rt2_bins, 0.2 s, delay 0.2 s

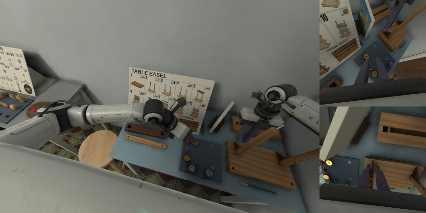R 454 -298 806, -20 0 -98, -1 -100 0, 20. L 383 -65 838, 14 -60 -79, -58 -70 43, 24. Base. Head 14 53. Camera 142 18 1352, 59 15 -80, 25 -97 0

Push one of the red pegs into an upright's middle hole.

0 128 128 128 128 128 128 216 132 129 123 145 115 109 208 128 128 128 128 128
